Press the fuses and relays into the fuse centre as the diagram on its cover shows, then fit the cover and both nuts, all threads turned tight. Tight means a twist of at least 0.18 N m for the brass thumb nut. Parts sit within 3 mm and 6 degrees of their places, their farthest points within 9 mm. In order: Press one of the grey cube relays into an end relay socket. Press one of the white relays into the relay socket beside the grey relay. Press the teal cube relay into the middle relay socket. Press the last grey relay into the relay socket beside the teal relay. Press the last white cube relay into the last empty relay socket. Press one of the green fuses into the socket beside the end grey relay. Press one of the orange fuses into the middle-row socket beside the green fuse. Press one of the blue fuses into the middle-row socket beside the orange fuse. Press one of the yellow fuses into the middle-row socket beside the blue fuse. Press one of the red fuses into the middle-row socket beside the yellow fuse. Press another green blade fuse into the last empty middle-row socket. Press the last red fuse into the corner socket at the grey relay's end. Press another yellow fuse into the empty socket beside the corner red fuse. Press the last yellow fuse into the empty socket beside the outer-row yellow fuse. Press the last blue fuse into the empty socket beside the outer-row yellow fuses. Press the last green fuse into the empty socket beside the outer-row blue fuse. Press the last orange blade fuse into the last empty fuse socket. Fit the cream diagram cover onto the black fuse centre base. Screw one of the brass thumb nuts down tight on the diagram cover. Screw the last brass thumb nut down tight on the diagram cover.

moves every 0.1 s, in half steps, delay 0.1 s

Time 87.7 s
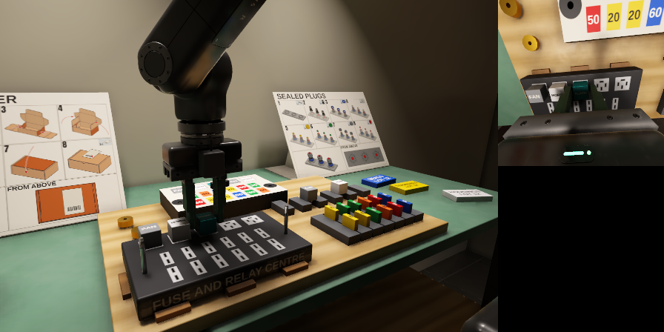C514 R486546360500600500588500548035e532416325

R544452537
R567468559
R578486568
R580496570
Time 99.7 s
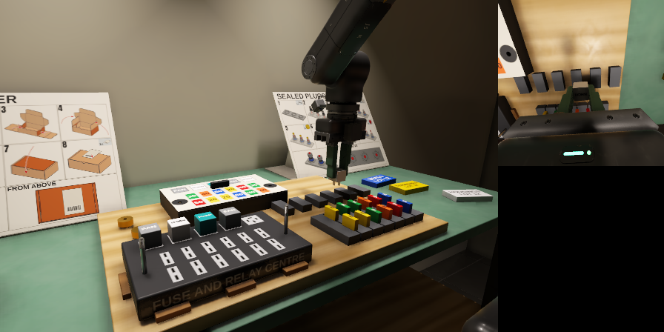C514 R553543412500600500588500548027e565412354

R426494434
R428494432
R428496432
R428498434
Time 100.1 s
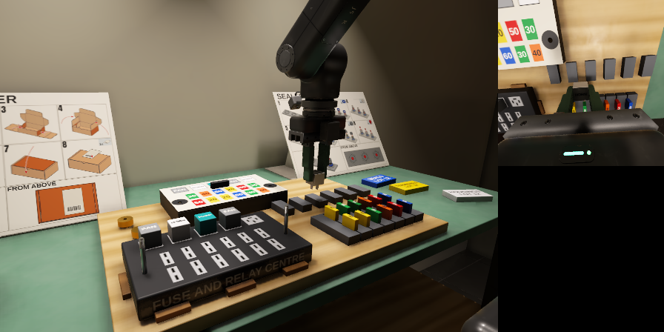C514 R537541398500600500588500548027e558410345

R428498434
R428498434
R426498434
R428498434
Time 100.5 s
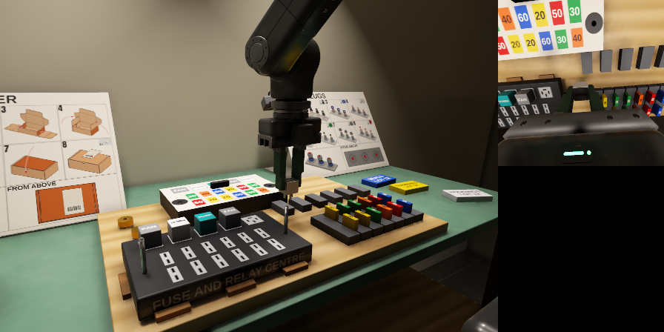C514 R521541384500600500588500548027e551409336

R437500441
R450504453
R469508471
R489512487
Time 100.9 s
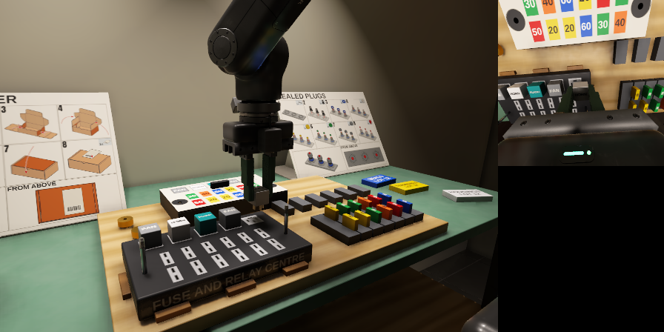C514 R506541372500600500588500548027e545410330

R500510498
R504504500
hold
hold
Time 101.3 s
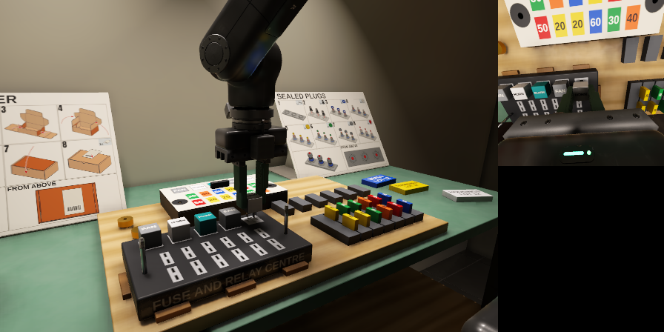C514 R505544370500600500588500548027e543411330

hold
hold
hold
R504498500
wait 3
R502508500
